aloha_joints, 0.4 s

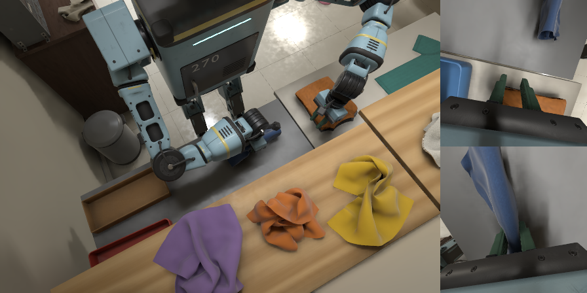R joints 66 12 -96 103 52 -86 5, 287 17 38, 1 0 -100, 100 -1 1, 22. L joints 70 67 -85 120 76 -64 -38, 343 263 107, -1 -26 -97, -100 1 1, 28. Torso joints 498. Base. Camera 610 -234 1045, -35 13 -93, 47 88 -6
[1.215, 1.162, -1.475, 2.092, 1.329, -1.109, -0.666, 0.26, 1.159, 0.202, -1.676, 1.804, 0.912, -1.505, 0.092, 0.20, 0.498, 0.000, 0.000, 0.000]

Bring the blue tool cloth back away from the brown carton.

[1.214, 1.161, -1.475, 2.092, 1.329, -1.109, -0.666, 0.26, 1.161, 0.203, -1.671, 1.772, 0.916, -1.487, 0.063, 0.16, 0.498, 0.000, 0.000, 0.000]
